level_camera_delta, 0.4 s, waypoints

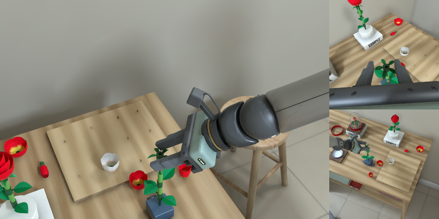R -2 636 531, -77 62 14, 18 1 98, 43. Base. Camera 849, 1 69 72, 100 -1 0

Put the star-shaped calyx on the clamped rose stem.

R500506500500500500496
